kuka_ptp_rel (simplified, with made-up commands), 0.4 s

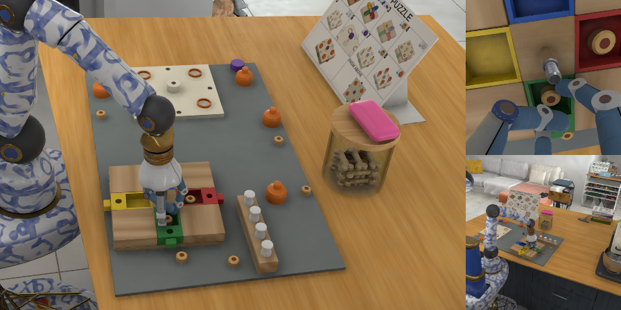R joints 24 1 -17 123 0 51 4, 324 -234 50, 7 -6 -100, 69 -71 9, 28, tips 0 19 121, 21 11 149, -20 12 148. Torso joints 432. Base. Camera 17 -1304 1152, 30 71 -64, 94 -32 9

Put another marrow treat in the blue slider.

PTP_REL {A1 -0.49, A2 -1.01, A3 0.44, A4 -3.32, A5 -0.39, A6 4.28, A7 0.37}
GRIP(31.4)
SET_thumb({thumb_x 0.0, thumb_y 0.5, thumb_z 1.2})
SET_index({index_x 1.8, index_y 1.6, index_z -0.1})
SET_middle({middle_x -1.4, middle_y 0.5, middle_z -0.1})
